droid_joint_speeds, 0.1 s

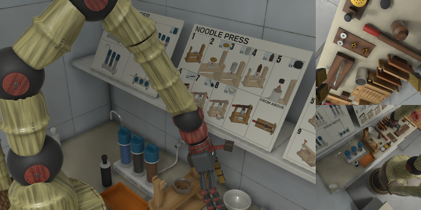R joints 17 0 39 113 -58 20 -91, 477 -217 274, 20 -36 -91, 79 61 -7, 132. Torso joints 367. Camera -119 -680 992, 54 69 -48, 79 -61 -1

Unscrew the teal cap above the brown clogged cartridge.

[-0.02, -0.04, -0.02, 0.00, 0.15, 0.04, -0.14, 0.00, -0.082]
